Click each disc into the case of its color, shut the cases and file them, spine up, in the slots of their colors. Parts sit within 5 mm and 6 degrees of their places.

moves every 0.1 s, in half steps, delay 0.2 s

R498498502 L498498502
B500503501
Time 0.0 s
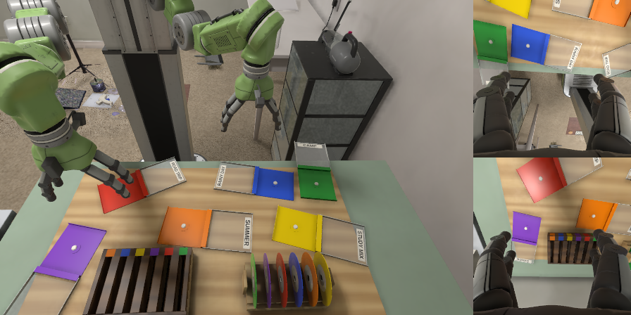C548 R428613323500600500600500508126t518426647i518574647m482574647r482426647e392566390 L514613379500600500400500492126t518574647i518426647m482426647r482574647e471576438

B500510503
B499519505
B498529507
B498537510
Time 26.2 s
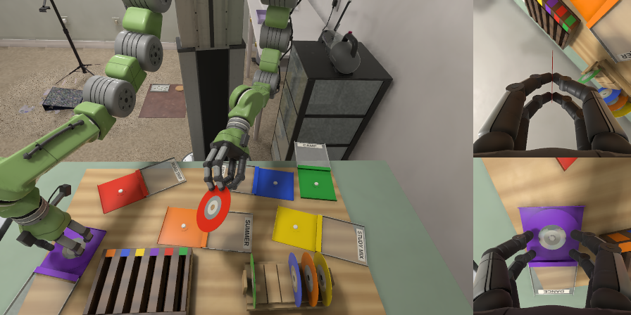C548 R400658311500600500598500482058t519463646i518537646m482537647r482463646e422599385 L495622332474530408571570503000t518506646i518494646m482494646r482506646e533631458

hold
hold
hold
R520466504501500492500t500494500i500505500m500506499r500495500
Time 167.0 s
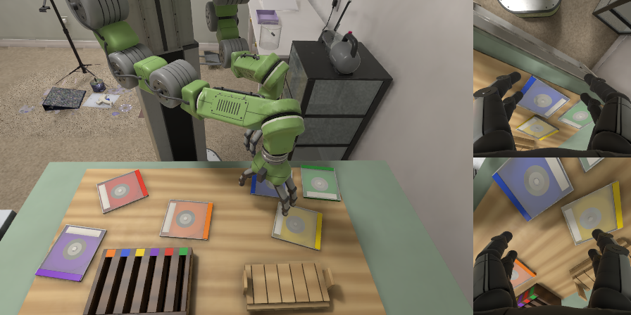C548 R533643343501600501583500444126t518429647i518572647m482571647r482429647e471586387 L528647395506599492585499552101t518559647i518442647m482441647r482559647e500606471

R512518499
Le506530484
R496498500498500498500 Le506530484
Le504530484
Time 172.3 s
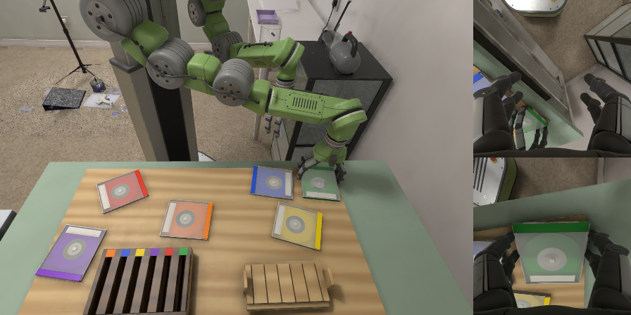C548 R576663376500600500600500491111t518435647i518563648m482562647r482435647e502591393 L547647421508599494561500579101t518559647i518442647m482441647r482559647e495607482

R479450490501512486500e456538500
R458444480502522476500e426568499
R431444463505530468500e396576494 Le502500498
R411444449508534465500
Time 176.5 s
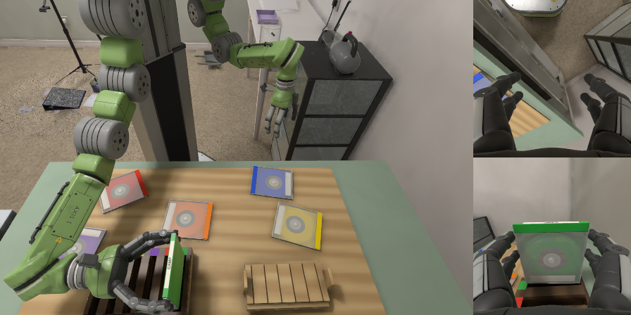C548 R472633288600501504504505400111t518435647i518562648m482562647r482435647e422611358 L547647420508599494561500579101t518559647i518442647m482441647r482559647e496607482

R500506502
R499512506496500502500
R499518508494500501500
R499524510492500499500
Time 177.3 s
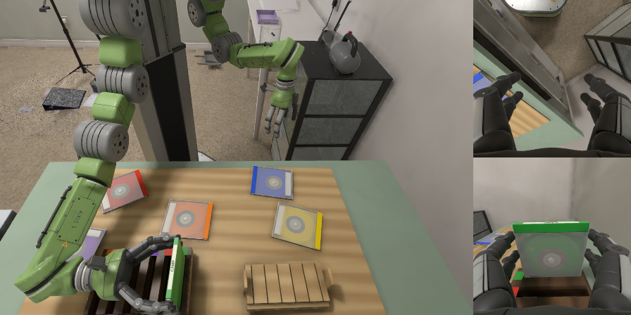C548 R472640289600501504504500400111t518435647i518562648m482562647r482435647e422612357 L547647420508599494561500579101t518559647i518442647m482441647r482559647e496607482

hold
hold
Rt500509501i500485502m500486502r500513502
Rt500503501i500495501m500495501r500504501
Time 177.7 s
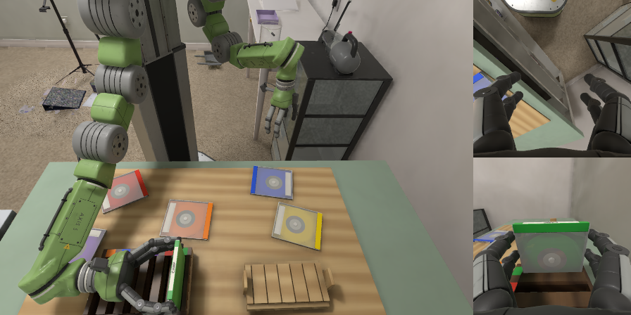C548 R472642289600501504504500400113t518434647i518563647m482563647r482434647e422612357 L547647420508599494561500579101t518559647i518442647m482441647r482559647e496607482

Rt500499500i500501500m500501500r500499500
Rt500499500m500501500r500499500
Rt500499500i500502500m500502500r500499500
Rt500498500i500502500m500502500r500498500
Rt500494500i500506500m500506500r500494500
Rt500496500m500506500r500495500
R500498502i500504500r500498500
Rm500502500
R498498502i500501499
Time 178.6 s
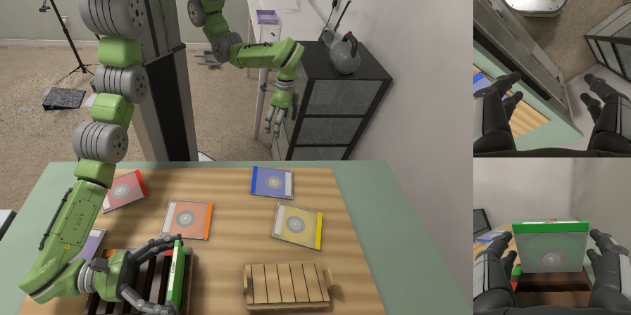C548 R472642289600501504504500400126t518428646i518571647m482571647r482428647e422612357 L547647420508599494561500579101t518559647i518442647m482441647r482559647e496607482

R492498503
R484496502
R472492501i500501500
R463484504500498502500t500501500
R457472528499494514500
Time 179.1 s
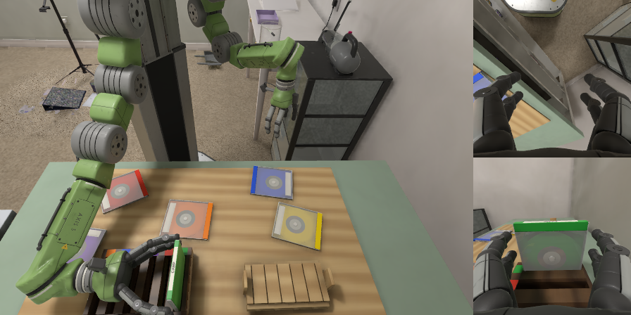C548 R470642289600501504504500400126t518428646i518571646m482572647r482428647e420612356 L547647420508599494561500579101t518559647i518442647m482441647r482559647e496607482

R451460549495488528500i500499500
R446462561488486539500
R442470558481486544500
R443484549477488546500
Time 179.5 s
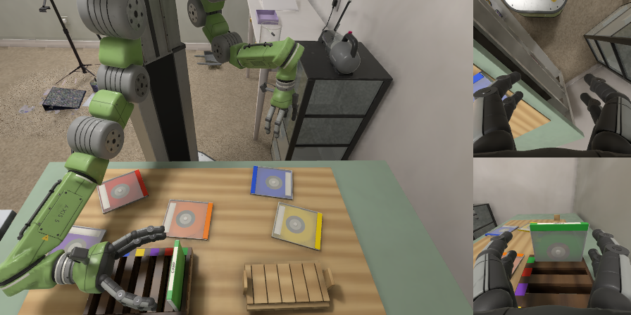C548 R460636295598515509509499400126t518429646i518571647m482572647r482428647e418610364 L547647420509599494561499579101t518559647i518442647m482441647r482559647e496607482

R448496537475488548500
R455504530475490550500
R457508526475492550500e513482535 Le500502500
R462512522477494550500
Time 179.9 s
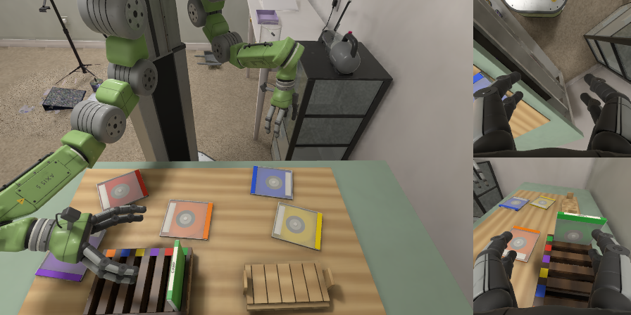C548 R448635304586549510519487403126t518429646i518571647m482572647r482428647e418606372 L547647420508599494561499579101t518559647i518442647m482441647r482559647e496607482

R464514520479494550500
R466516517483494551500
R469516513487494551500
R471518511491494551500
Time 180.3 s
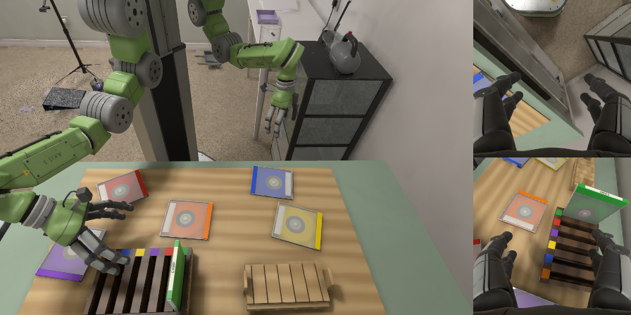C548 R439639308562578503529480407126t518429646i518571647m482572647r482428647e422607380 L547647420509599494561499579101t518559647i518442647m482441647r482559647e496607482

R471520511493494552500
R471522511497492552500
R471522513499488550500
R473520513500488542500
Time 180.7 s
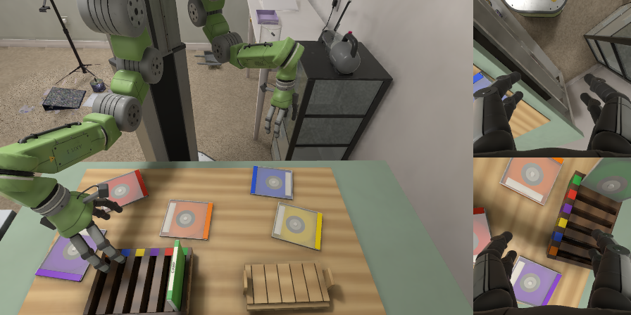C548 R432644310528596499540487409126t518429646i518571647m482572647r482428647e426611383 L547647420509599494561499579101t518559647i518442647m482441647r482559647e496607482

R477516512501488532500
R487508509500492518500
hold
R500500502500500500500
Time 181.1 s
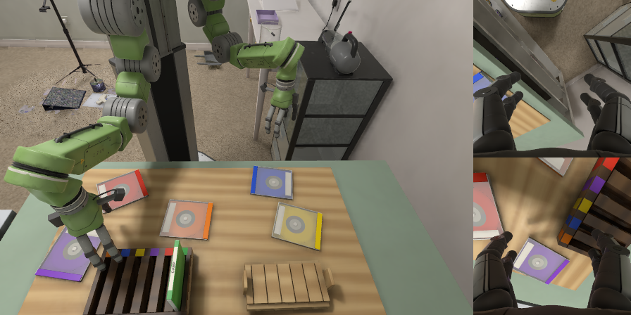C548 R425648312501600500550500413126t518429646i518571647m482572647r482428647e429613384 L547647420508599494561500579101t518559647i518442647m482441647r482559647e496607482

hold
R500498502 B499501500
B495506500
B487516500
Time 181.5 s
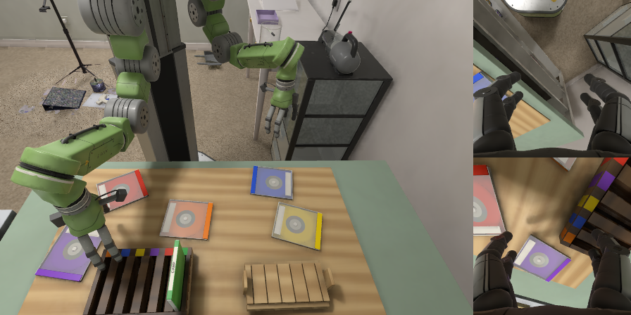C548 R425648313500600500550500413126t518429646i518571647m482572647r482428647e429614384 L547647420508599494561500579101t518559647i518442647m482441647r482559647e496607482

B477527500
B469537500
B464543500
B462547500
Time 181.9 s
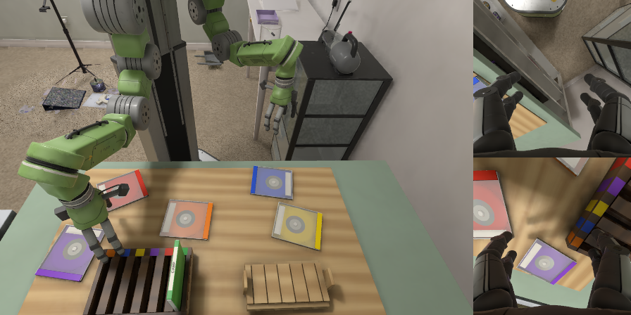C548 R425649322500600501550501413126t518429646i518571647m482572647r482428647e429613398 L546647430508600495561499579101t518559647i518442647m482441647r482559647e495607496

B463546500
B466541500
B472533500
B480524500
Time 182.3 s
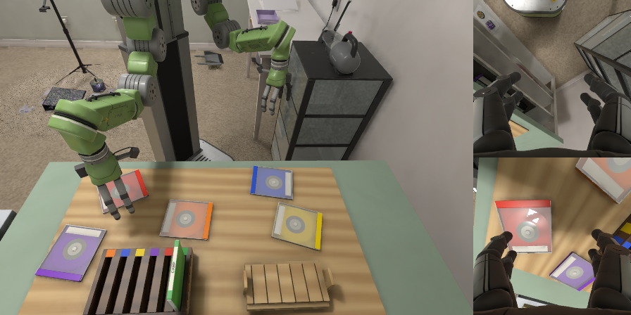C548 R424648349500600500550500413126t518429646i518571647m482572647r482428647e428614423 L545647457508599494561500579101t518559647i518442647m482441647r482559647e494607521

B489514500
hold
hold
hold
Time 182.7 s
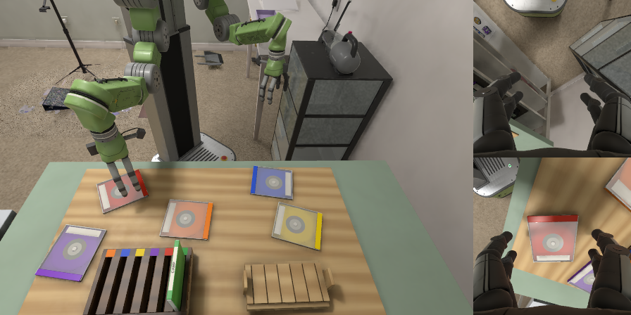C548 R424648362500600500550500413126t518429646i518571647m482572647r482428647e427614432 L545647469509599493561500579101t518559647i518442647m482441647r482559647e494607530

hold
hold
hold
R499508508
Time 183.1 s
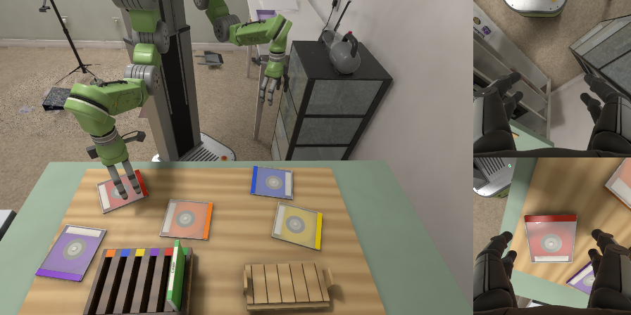C548 R424649359500600500550500413126t518429646i518571647m482572647r482428647e427613432 L545647467508599494561499579101t518559647i518442647m482441647r482559647e494607529

R499522508
R499536506
R500542504498502500500e501522512
R500528502
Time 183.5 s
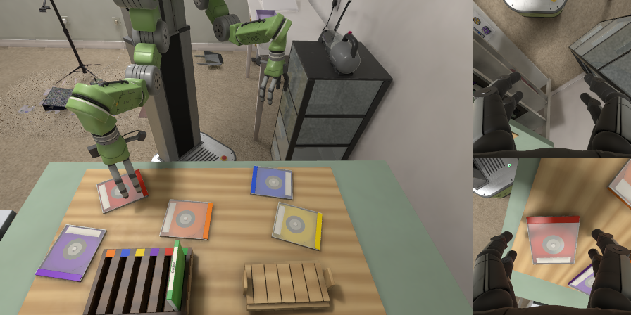C548 R424651361500600500550500413126t518429646i518571647m482572647r482428647e427617433 L545647468508599494561500579101t518559647i518442647m482441647r482559647e494607529

hold
hold
hold
hold
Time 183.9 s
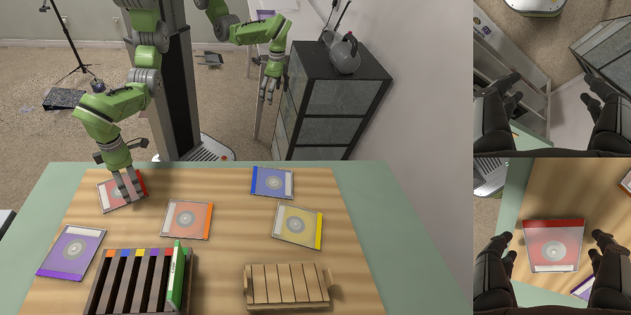C548 R424657361500600499549499413126t518429646i518571647m482572647r482428647e428619434 L545647468508599494561500579101t518559647i518442647m482441647r482559647e494607530

hold
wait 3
R498516498500498500500
R498534496e500510496
R500534498e500508502
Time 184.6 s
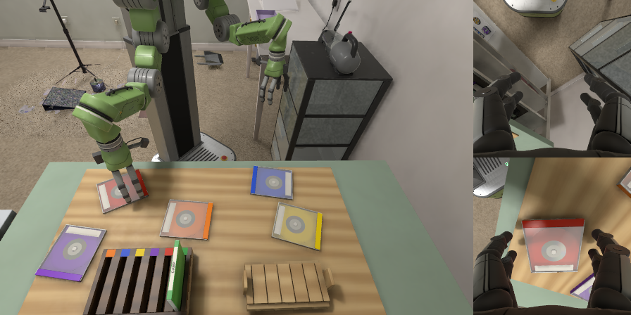C548 R424657361500600499549499413126t518429646i518571647m482572647r482428647e428619434 L545647468508599494561500579101t518559647i518442647m482441647r482559647e494607529

R500526500500500500500
R500516502
R500506502t500503500i500497500m500498500r500503500
R500504504t500509500i500492500m500492500r500508500
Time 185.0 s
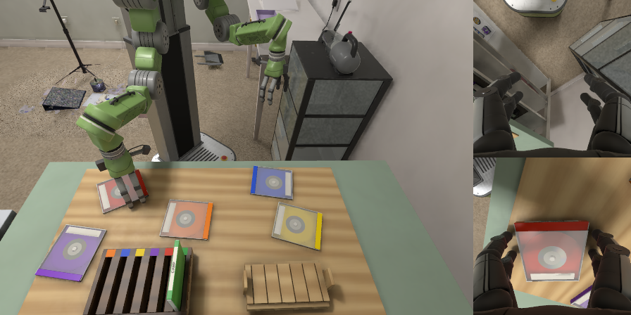C548 R424664360500600500550500413126t518429646i518571647m482572647r482428647e428621434 L545647468508599494561500579101t518559647i518442647m482441647r482559647e494607529

Rt500512500i500488500m500489500r500512500
R500506502t500511500i500489500m500488500r500512500
R500506502t500505501i500499500m500495500r500506500
Rt500497501m500493501r500501501
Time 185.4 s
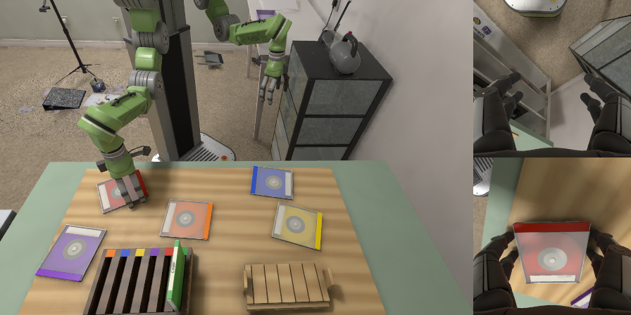C548 R424664360500600500550500413114t518435646i518565646m482566646r482434646e428621434 L545647468508599494561500579101t518559647i518442647m482441647r482559647e494607529

Rt500501502i500491502m500493502r500507502
Rt500506503i500482503m500486503r500515503
R497504506t500512503i500477503m500480503r500523503
R497498506t500513502i500478502r500523502
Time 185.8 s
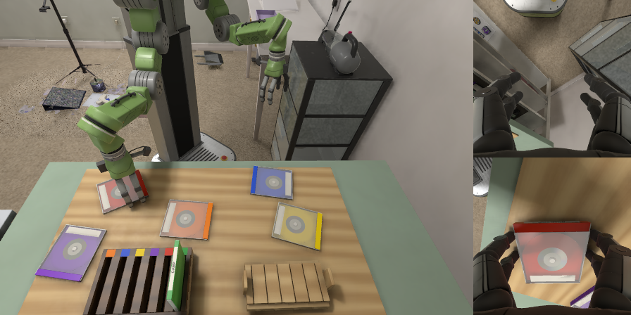C548 R424664360500600500550500413114t518435647i518564646m482564646r482435646e428621434 L545647468508599494561500579101t518559647i518442647m482441647r482559647e494607529

R498490504i500478502m500480502
R498474504r500523502
R502458500500500498500
R513448495503504486500
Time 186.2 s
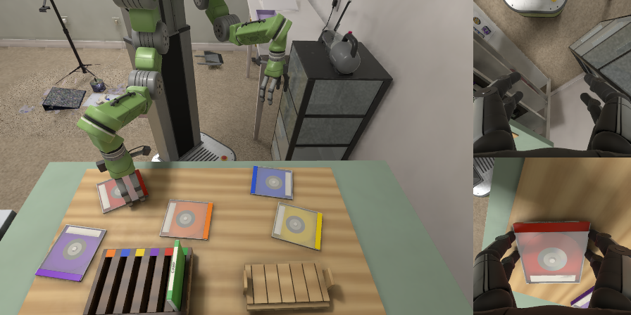C548 R424663360500600500550500413111t518436647i518563646m482563646r482436646e428621434 L545647468508599494561500579101t518559647i518442647m482441647r482559647e494607529

R525444486507508471500
R536440480508512461500
R543438476511514455500
R545440474513514453500
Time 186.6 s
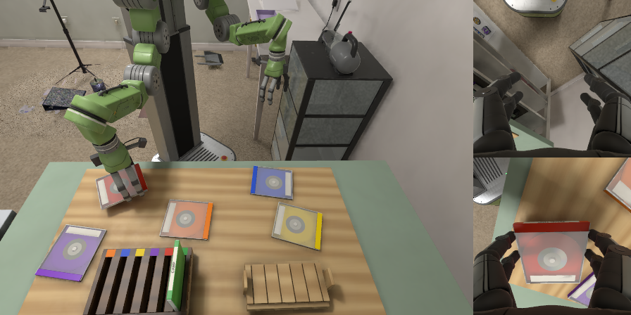C548 R428652358514599503546496411111t518436647i518563646m482563646r482436646e426609429 L545647468508599494561500579101t518559647i518442647m482441647r482559647e494607529

R547442475513512453500
R549444475513512453500
R549446475515512453500
R547450477517512453500
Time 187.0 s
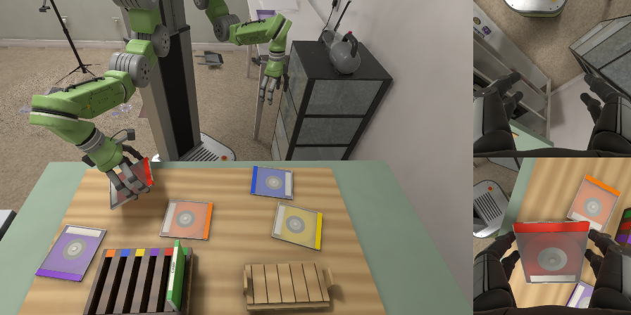C548 R439639352547588509535491407111t518436647i518563646m482563646r482436646e422597420 L545647468508599494561500579101t518559647i518442647m482441647r482559647e494607529

R544452478517510455500
R536462484512508463500
R525472490509506471500
R512484497506504482500
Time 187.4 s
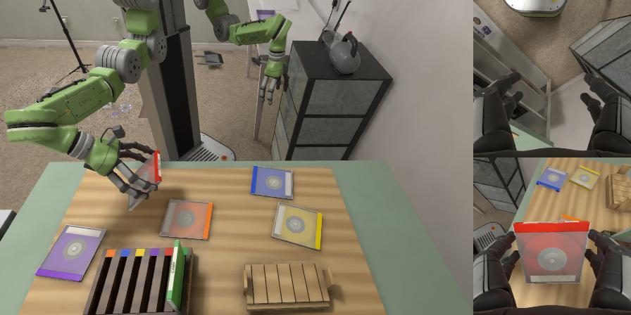C548 R450629347573566514525493403111t518436647i518563646m482563646r482436646e419591413 L545647468508599494561500579101t518559647i518442647m482441647r482559647e494607530

hold
hold
hold
R500498502
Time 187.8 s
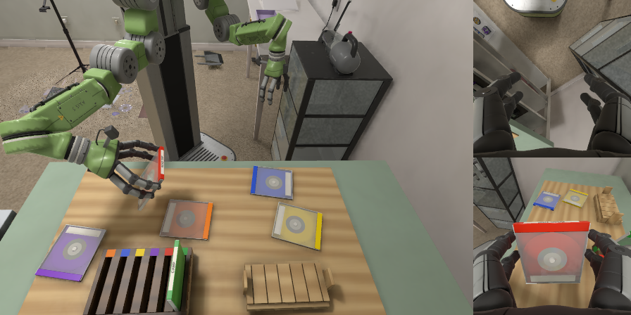C548 R452626346580558515522494403111t518436647i518563646m482563646r482436646e419590412 L545647468508599494561500579101t518559647i518442647m482441647r482559647e494607530

B502496500
B507488500
Rt500510501i500477502m500479502 B513476500
B519464500
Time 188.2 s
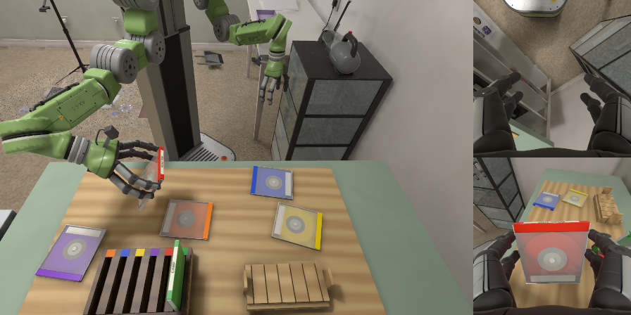C548 R452625344580558514522494403111t518436647i518563646m482563646r482436646e418590410 L545647466508599494561500579101t518559647i518442647m482441647r482559647e494607527

B524454499
B527448499
B528446499
R500498502 B527449500
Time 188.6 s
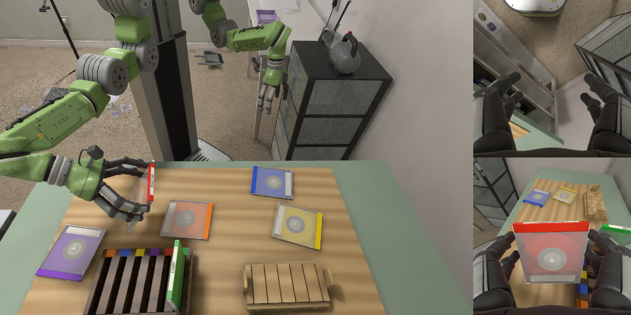C548 R448626323580558514522494403111t518435647i518563646m482563646r482436646e415590389 L541647445508599494561500579101t518559647i518442647m482441647r482559647e490607507

B524455500
B519464500
B513475499
B506488500
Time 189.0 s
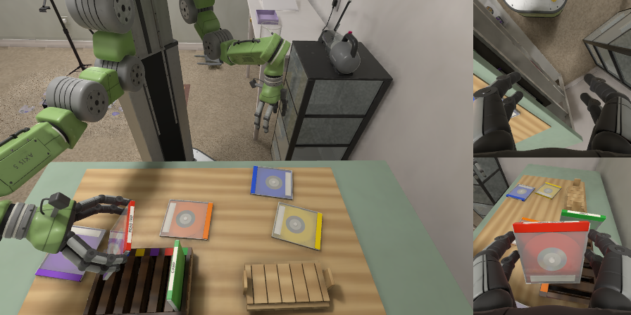C548 R444626300580558515522494403111t518435647i518563646m482563646r482436646e411590368 L537647422509599494561499579101t518559647i518442647m482441647r482559647e486607485

hold
hold
hold
hold
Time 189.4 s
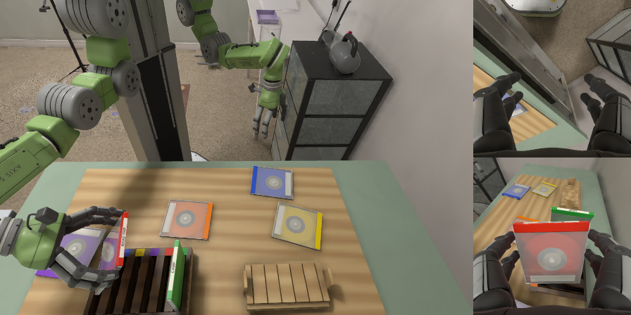C548 R444625298580558514522494403111t518435647i518563646m482563646r482436646e410590365 L537647420508599494561500579101t518559647i518442647m482441647r482559647e485607482

hold
hold
hold
hold
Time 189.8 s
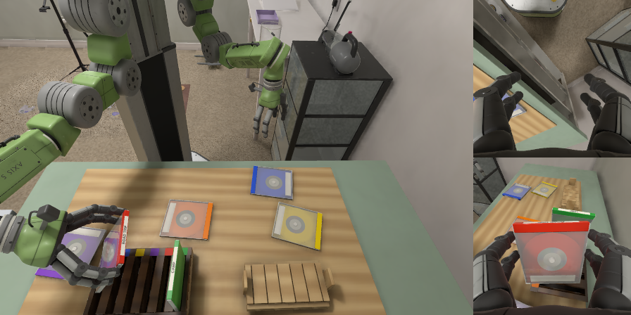C548 R444626297580558515522494403111t518435647i518563646m482563646r482436646e410590364 L537647419508599494561499579101t518559647i518442647m482441647r482559647e486607481

hold
R505466509503504488500e498500504
R511440511506508477500e495502512
R519444514510512465500e494514518
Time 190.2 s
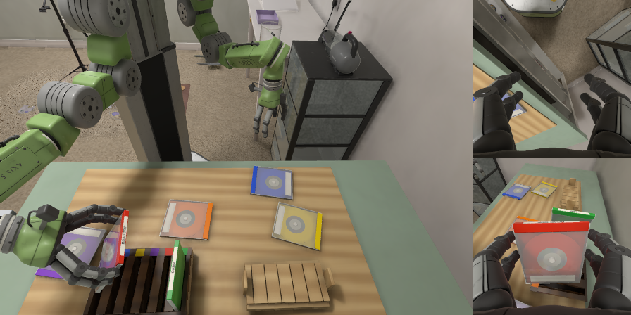C548 R444623298582555514521494402111t518435647i518563646m482563646r482436646e410590365 L537647420508599494561500579101t518559647i518442647m482441647r482559647e486607482

R527464515512512457500e498526522
R537490508515512453500
R547514495515512453500
R555544473512510457500
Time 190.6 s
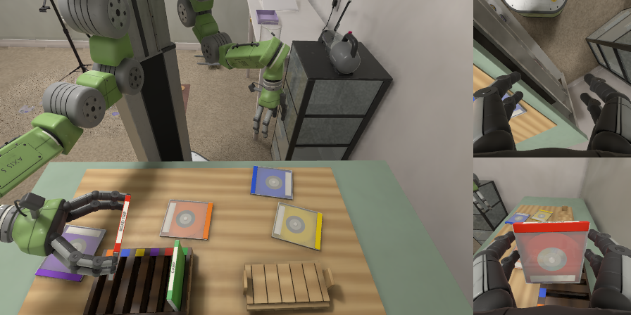C548 R449615300594533510512497401111t518435647i518563646m482563646r482436646e410593368 L536647420508599494561500579101t518559647i518442647m482441647r482559647e486608481

R557562453510508463500
R545560450506506477500
R530548461503504488500
R514524479502504496500
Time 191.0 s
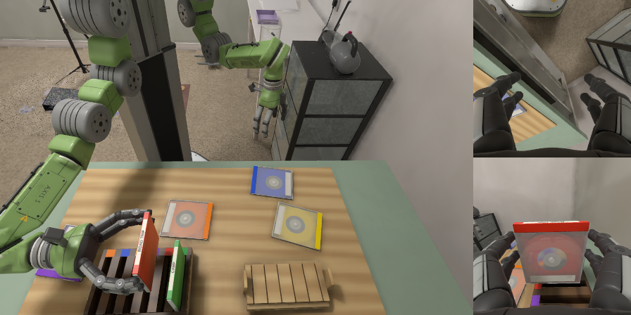C548 R462625292600502506506504400111t518435647i518563646m482563646r482436646e412603361 L537647420508599494561500579101t518559647i518442647m482441647r482559647e486608481

R504506496
hold
hold
hold
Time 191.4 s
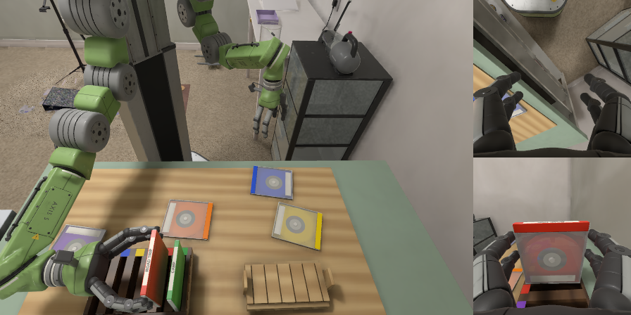C548 R463628289600500504504506400111t518435647i518563646m482563646r482436646e412604358 L536647420508599494561500579101t518559647i518442647m482441647r482559647e486608482

hold
R498512496498500500500
R499522494
R498522498
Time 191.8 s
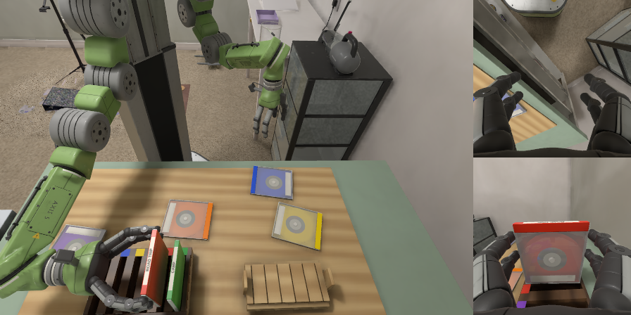C548 R463630288600500504504505400111t518435647i518563646m482563646r482436646e412604358 L537647420508599494561500579101t518559647i518442647m482441647r482559647e486608481

R500516500
R500508500
R500504498
R500506500498500500500
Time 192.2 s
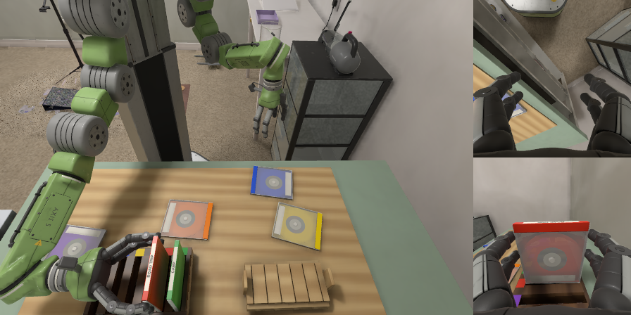C548 R463634287600500504504505400111t518435647i518563646m482562646r482436646e412605355 L537647420508599494561500579101t518559647i518442647m482441647r482559647e486608481

R500510504496500502500
R499518508492500501500i500479502m500481503r500525503
R499526510492500499500
R499526506494500499500
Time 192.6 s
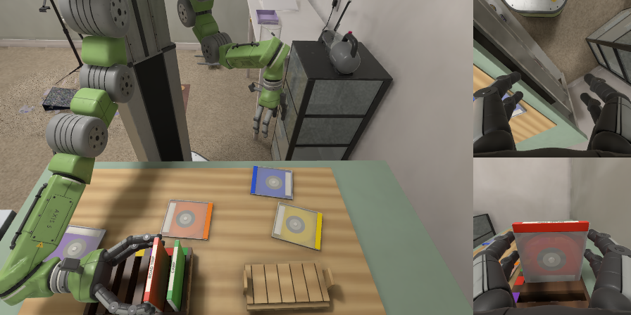C548 R463636288600501505505502400111t518435646i518562646m482562646r482435646e412606355 L537647420508599494561500579101t518559647i518442647m482441647r482559647e486608481

R500524504
R500516504
R500508504
hold
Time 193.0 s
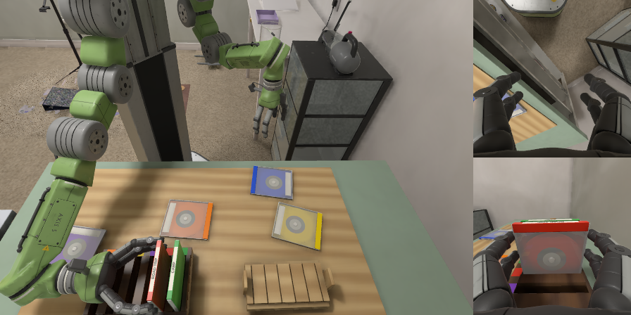C548 R463642288600500505505500400111t518435646i518562646m482562647r482435646e411607354 L536647420508599494561500579101t518559647i518442647m482441647r482559647e486608481

R500500502
hold
hold
Rt500508502i500485502m500485502r500519503
